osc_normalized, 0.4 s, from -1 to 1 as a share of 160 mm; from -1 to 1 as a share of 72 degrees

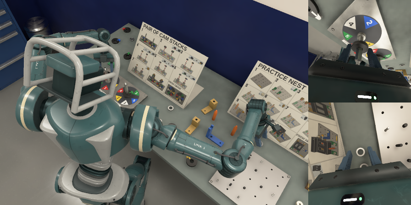R 225 -719 38, -22 -39 -90, -86 50 -1, 47. L 454 106 79, -44 -8 -90, 20 -98 -1, 49. Base. Camera -376 -334 1038, 58 12 -81, 20 -98 0

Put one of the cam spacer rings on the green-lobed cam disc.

[-0.002, -0.001, -0.108, 0.000, 0.000, 0.000, 0.67, -0.001, 0.000, -0.195, 0.000, 0.000, 0.000, 0.28, 0.000, 0.000, 0.000]
